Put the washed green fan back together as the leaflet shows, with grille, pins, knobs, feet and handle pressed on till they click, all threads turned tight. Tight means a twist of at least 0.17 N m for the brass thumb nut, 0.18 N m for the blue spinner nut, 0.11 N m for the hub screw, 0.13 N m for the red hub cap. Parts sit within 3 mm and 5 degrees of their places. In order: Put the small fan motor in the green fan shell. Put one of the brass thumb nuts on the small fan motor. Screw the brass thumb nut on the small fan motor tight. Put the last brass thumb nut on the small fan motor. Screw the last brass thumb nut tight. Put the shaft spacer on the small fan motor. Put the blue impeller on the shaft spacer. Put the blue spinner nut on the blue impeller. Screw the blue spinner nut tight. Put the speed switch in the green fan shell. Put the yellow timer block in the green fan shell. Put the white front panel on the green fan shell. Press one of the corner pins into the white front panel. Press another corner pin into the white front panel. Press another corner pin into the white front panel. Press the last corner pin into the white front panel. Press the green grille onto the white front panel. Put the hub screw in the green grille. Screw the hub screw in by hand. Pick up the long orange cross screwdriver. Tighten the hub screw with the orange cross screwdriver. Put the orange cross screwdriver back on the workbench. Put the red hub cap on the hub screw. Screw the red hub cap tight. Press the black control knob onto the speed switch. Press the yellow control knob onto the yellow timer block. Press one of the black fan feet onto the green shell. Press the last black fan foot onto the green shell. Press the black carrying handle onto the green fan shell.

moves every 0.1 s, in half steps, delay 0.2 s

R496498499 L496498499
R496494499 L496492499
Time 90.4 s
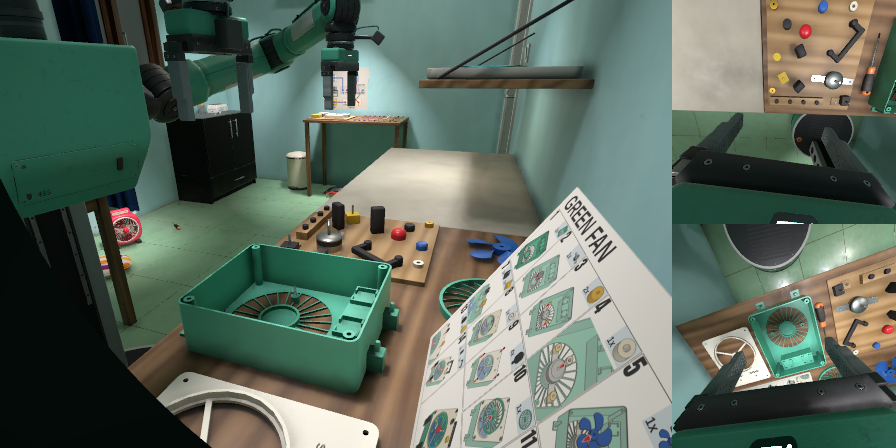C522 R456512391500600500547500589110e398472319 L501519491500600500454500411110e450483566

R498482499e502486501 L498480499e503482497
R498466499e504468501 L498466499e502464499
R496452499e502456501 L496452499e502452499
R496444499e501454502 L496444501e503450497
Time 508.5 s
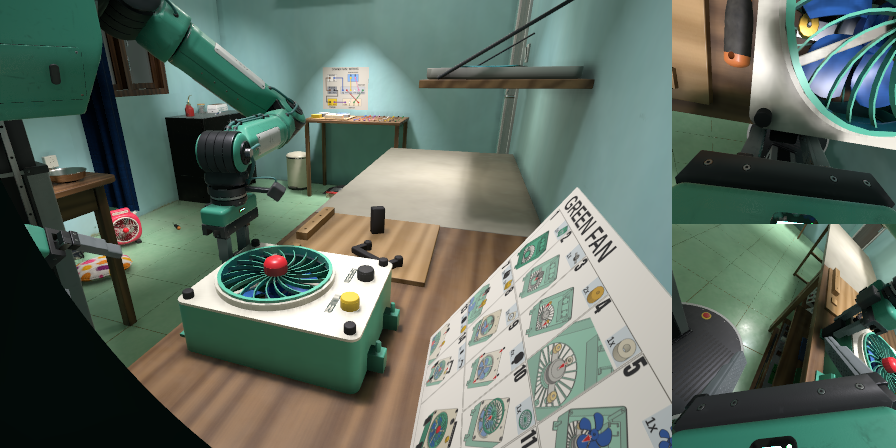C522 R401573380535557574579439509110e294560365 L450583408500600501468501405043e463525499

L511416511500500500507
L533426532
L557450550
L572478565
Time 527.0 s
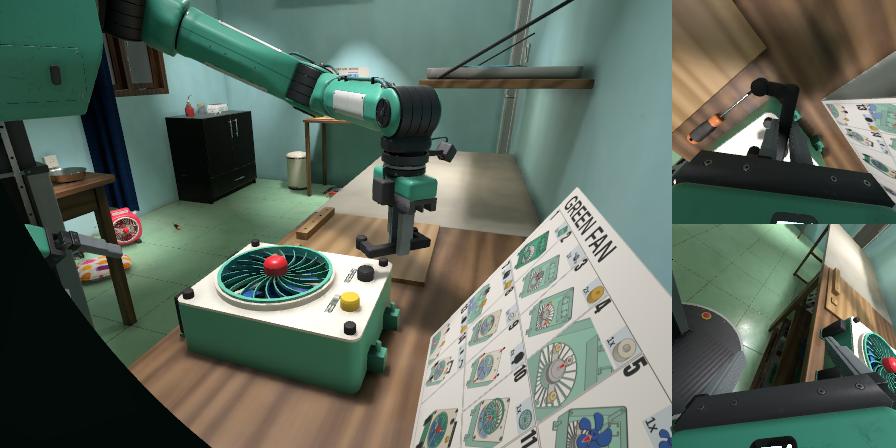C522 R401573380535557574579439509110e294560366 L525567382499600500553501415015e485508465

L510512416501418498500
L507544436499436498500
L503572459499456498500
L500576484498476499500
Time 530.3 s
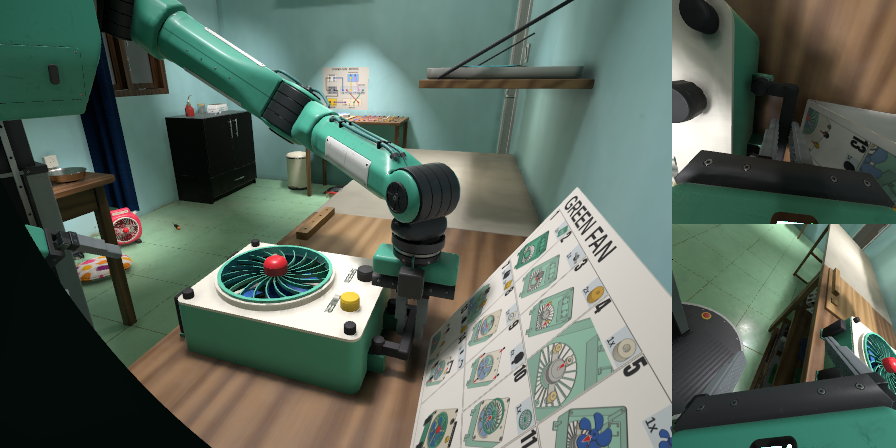C522 R401573380535557574579439509110e294560365 L526590363499600502594501466015e478517440

hold
hold
L498498499500500500500
hold
hold
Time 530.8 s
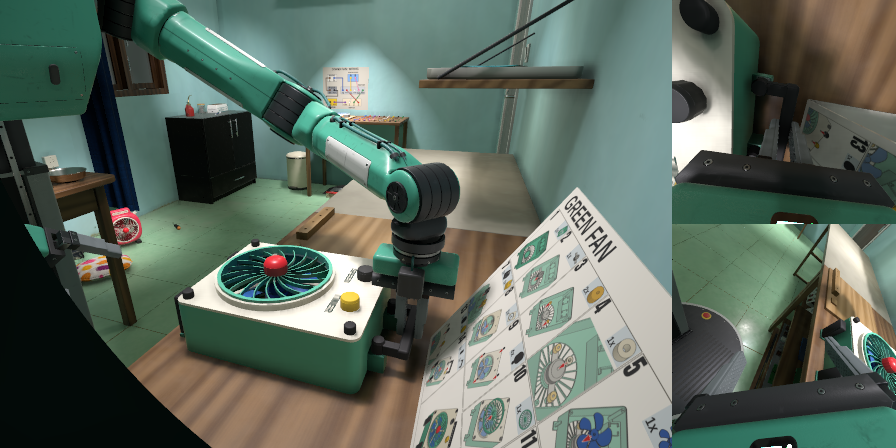C522 R401573380535557574579439509110e294560366 L526590363500600502594501466015e478517440

hold
L498498501
L498498501500500500500
hold
hold
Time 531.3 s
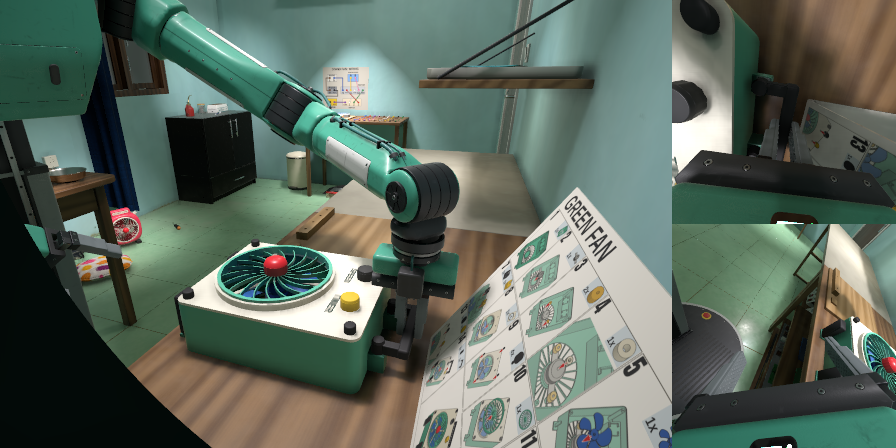C522 R401573380535557574579439509110e294560366 L526589363500600501594501466015e478517440

L498498499500500500510
L498498499500500500509
hold
hold
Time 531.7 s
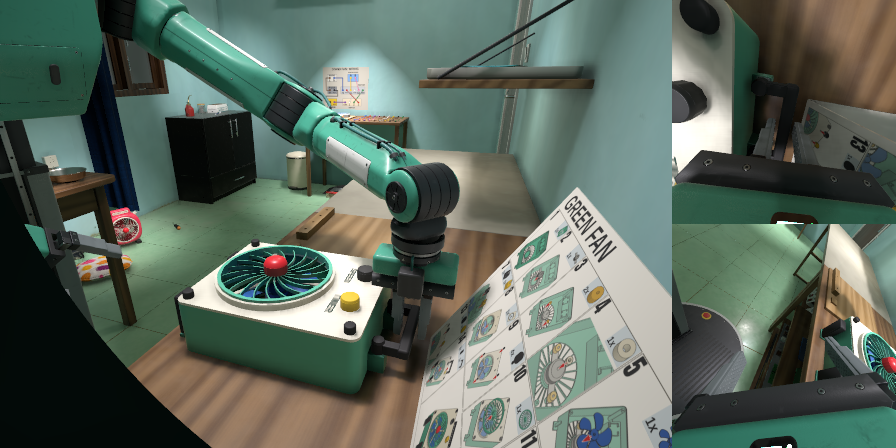C522 R401573380535557574579439509110e293560366 L526590363500600502594501466024e478517440

L498494501
L498484501
L498468501502500501500
L498444501
L493422502
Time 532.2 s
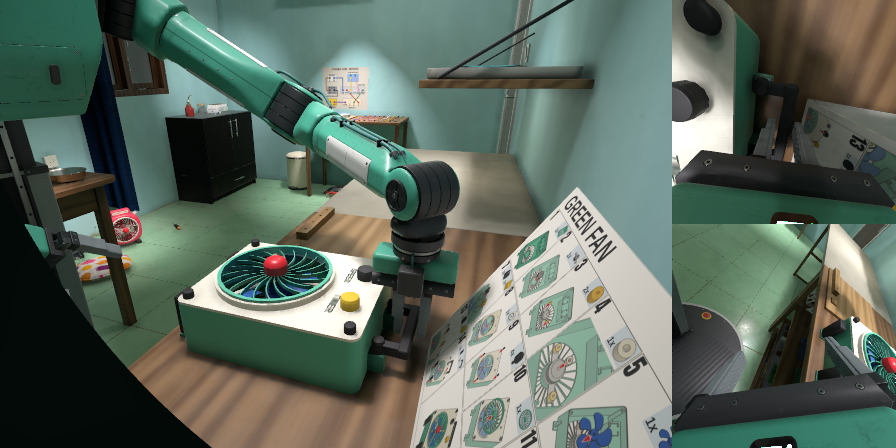C522 R401573380535557574579439509110e293560366 L526586363500600502594501466024e479516441

L484412506
L473412509
L467420514e516478533
L463430513
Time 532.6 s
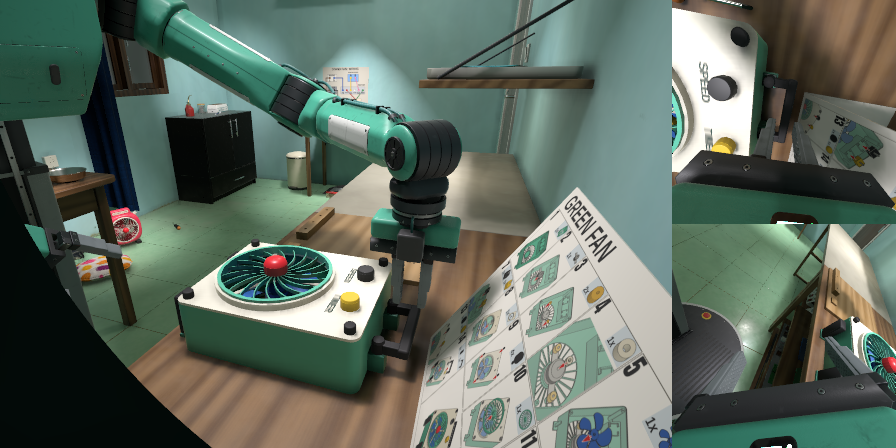C522 R401573380535557575579439509110e293560366 L524572364500600502594501466024e482512447

L468448510
L477466508
hold
L496494501
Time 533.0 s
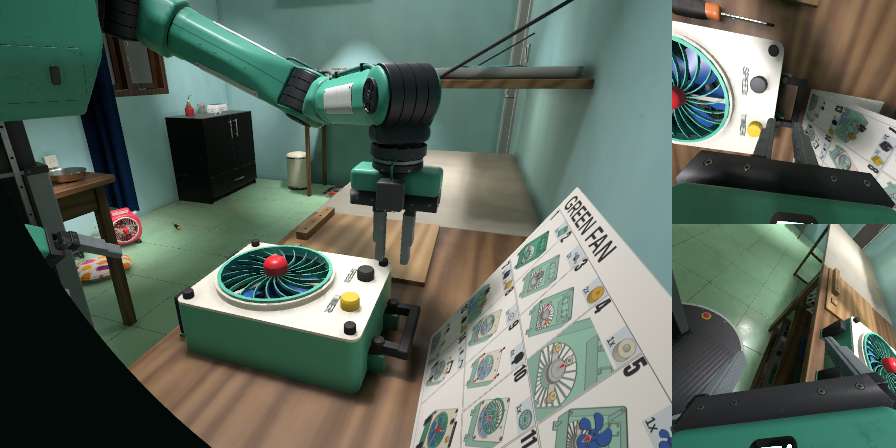C522 R401573380535557574579439509110e293560366 L517559366500600502594501466024e484509452

hold
hold
L486490505500500500540
L473480509500500500540
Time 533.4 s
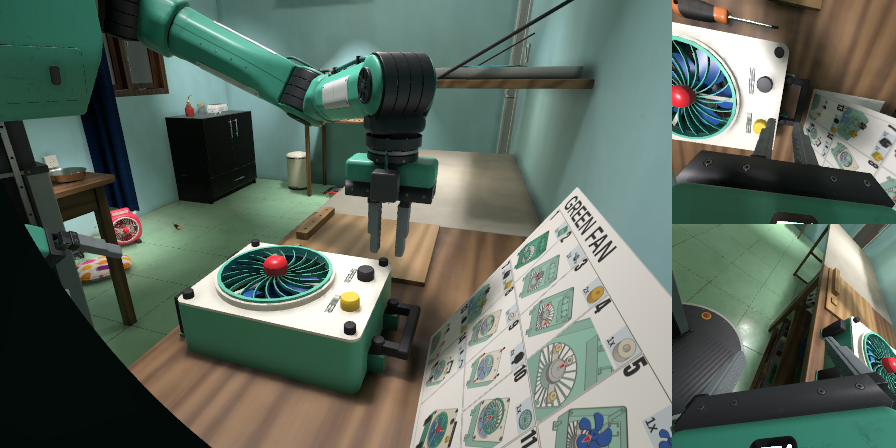C522 R401573380535557574579439509110e294560366 L517558366499600502594501466024e484509452

L457466515500500500540
L443456520500500500540
L434448524500500500540
L429446525500500500524e503492528
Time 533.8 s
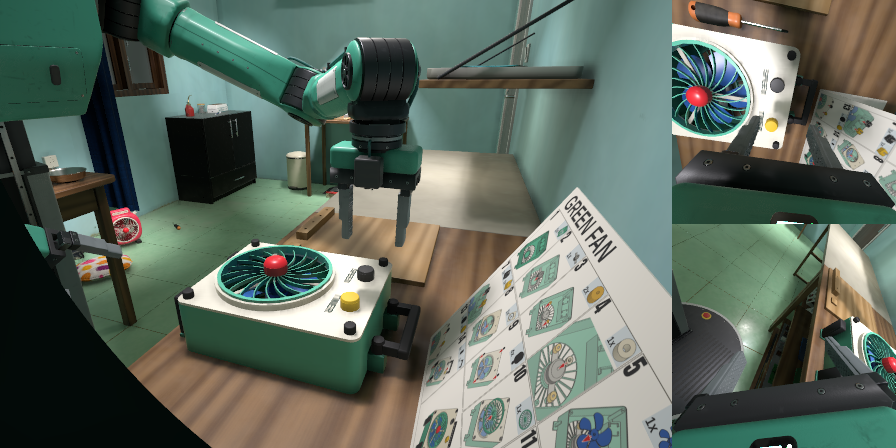C522 R401573380535557575579439509110e293560366 L508551369500600502594501466086e484510457

L432448523
L439452521
L452464516
L468476512e506486508
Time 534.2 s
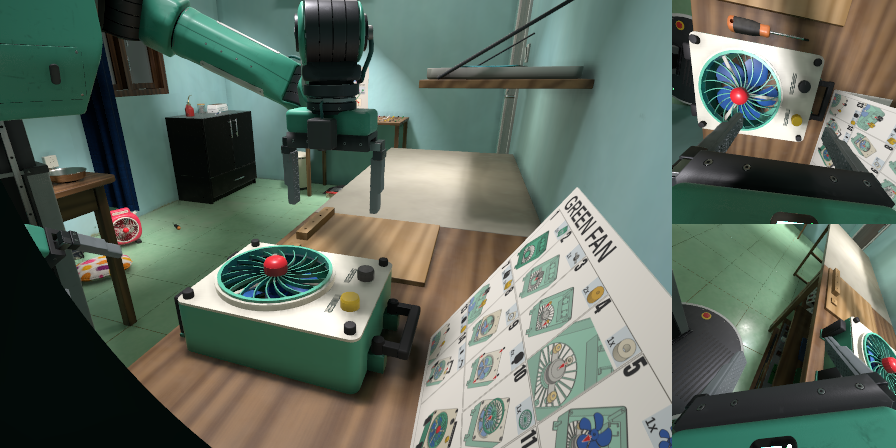C522 R401573380535557575579439509110e293560366 L495541374500600502594500466110e485508462

L482488506e507486506
Le504492499
hold
hold
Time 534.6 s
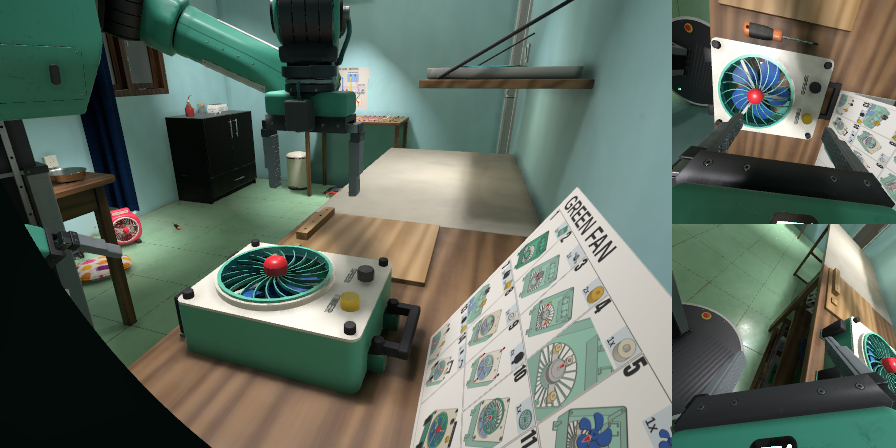C522 R401573380535557574579439509110e294560366 L491538375500600502594501466110e486506464

hold
hold
hold
hold
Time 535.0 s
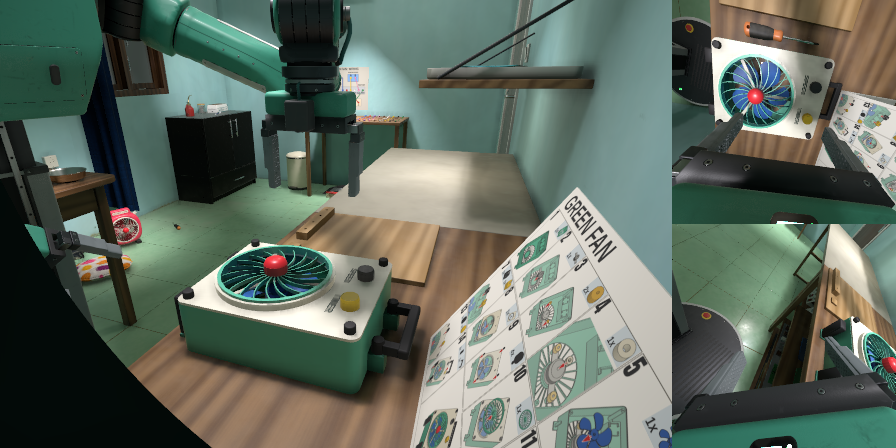C522 R401573380535557574579439509110e294560366 L491538376500600502594501466110e486506464

hold
hold
hold
hold
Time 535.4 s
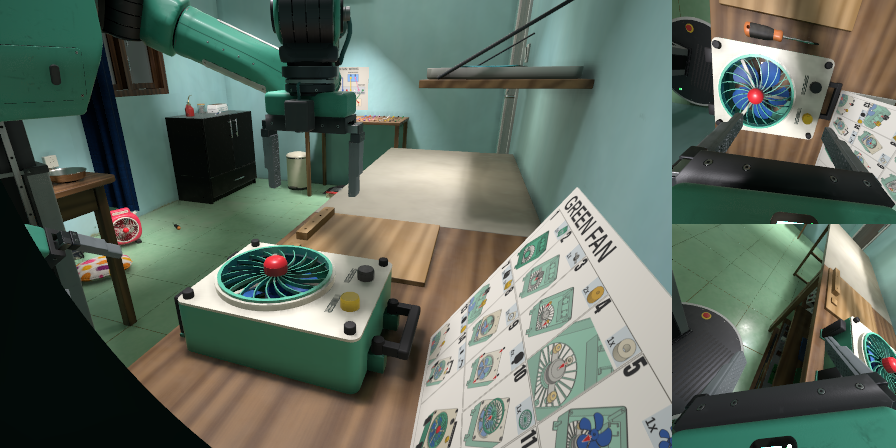C522 R401573380535557574579439509110e294560366 L491538375499600502594501466110e486506464

done
